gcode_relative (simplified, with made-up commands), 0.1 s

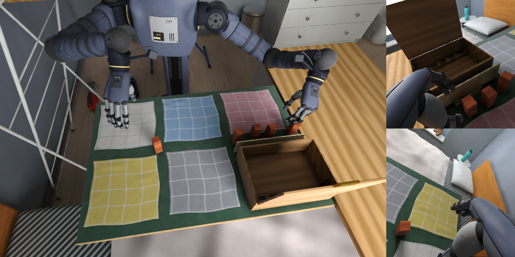R 580 -38 230, 0 0 -100, 100 0 0, 96, tips 15 -12 123, 21 106 124, 4 106 125, -13 107 122, -28 104 102. L 461 531 145, 5 -41 -91, -100 -9 -2, 46, tips 15 -17 124, 24 -77 125, 7 -77 125, -10 -40 66, -21 -40 60. Base. Camera 1029 219 799, -57 -5 -82, -10 100 0

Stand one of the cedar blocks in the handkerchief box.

T2 G91 G1 X-2.3 Y11.2 Z-4.7 A-1.4 B0.0 C0.4 S46.4
